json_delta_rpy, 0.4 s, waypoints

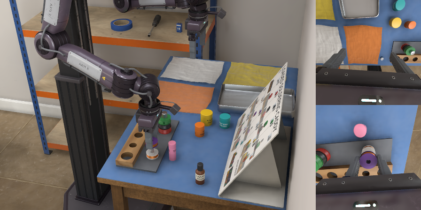R 318 -270 852, 0 0 -100, 8 -100 0, 41. L 359 107 1024, 0 0 -100, 0 -100 0, 110. Base. Camera 809 -1360 1755, -33 78 -54, 93 37 -4

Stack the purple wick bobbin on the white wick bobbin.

{"right": {"position": {"x": 1.0, "y": 0.7, "z": -3.3}, "rotation": {"roll": 0.0, "pitch": 0.1, "yaw": 0.0}, "grip": 0.35}, "left": {"position": {"x": 0.1, "y": 0.0, "z": -0.1}}, "base": {"forward": -0.1, "left": -0.1, "turn_left": 0.0}}
